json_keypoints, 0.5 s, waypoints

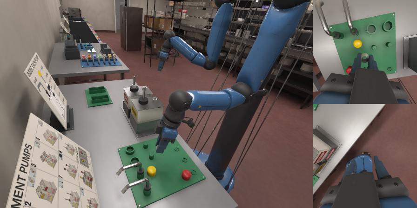R 373 -340 224, 15 -6 -99, -35 -94 1, 54. L 473 324 116, 20 -1 -98, -6 -100 -1, 22. Base. Camera 591 757 589, -17 -84 -52, -99 14 9
{"right": {"points": [354.6, -332.8, 342.2, 385.4, -305.8, 223.6, 359.8, -374.8, 224.1]}, "left": {"points": [448.1, 324.3, 233.6, 471.3, 302.5, 116.0, 473.8, 344.6, 116.3]}, "base": [0.0, 0.0, 0.000]}

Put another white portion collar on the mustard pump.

{"right": {"points": [354.8, -332.7, 342.3, 385.6, -305.6, 223.6, 360.2, -374.7, 224.1]}, "left": {"points": [442.6, 167.5, 336.8, 461.4, 143.3, 219.3, 470.2, 179.5, 219.1]}, "base": [0.0, 0.1, 0.000]}
